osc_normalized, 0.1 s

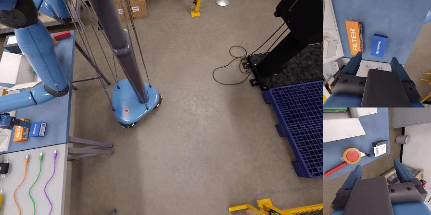R 541 -298 1164, 54 -4 -84, 84 3 54, 94. L 497 390 988, 6 2 -100, -99 9 -6, 86. Base. Camera -276 674 1692, -2 -33 -94, -98 17 -4

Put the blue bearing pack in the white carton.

[0.000, 0.000, 0.000, 0.000, 0.000, 0.000, -1.00, -0.003, -0.001, -0.026, -0.012, 0.018, 0.005, -0.83, 0.000, 0.000, 0.000]
